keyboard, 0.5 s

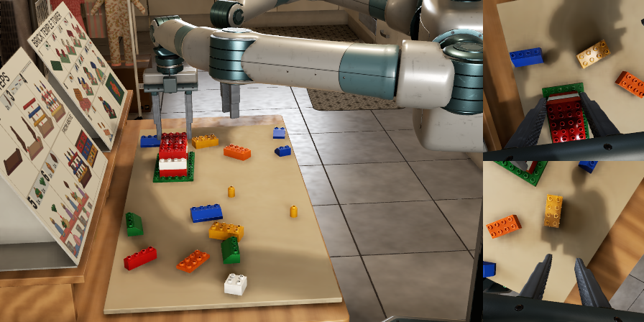R -41 629 1739, 1 100 0, -41 1 91, 43. L -179 634 1588, 0 100 0, 100 0 4, 62. Base. Camera 711, -1 41 91, 100 2 0

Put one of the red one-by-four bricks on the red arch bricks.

L> d1 r3 w1 x15
